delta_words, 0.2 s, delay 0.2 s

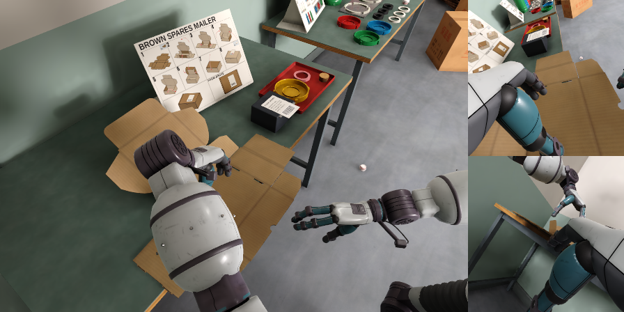R 235 827 456, -69 73 -3, -73 -69 -3, 119, tips 21 -14 152, 30 130 154, 6 130 155. L -48 661 496, 16 98 -7, -33 -1 -94, 99, tips 22 2 153, 30 -118 155, 6 -118 154. Base. Camera 1540, 0 74 68, 100 0 0

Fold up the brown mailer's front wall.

R right 0 close 1t500500500i500500500m500499500 L left 12 down 66 away 18 tipaway 2 cw 8 tipleft 6 open 1t500500500i500500500m500500500 B500500500
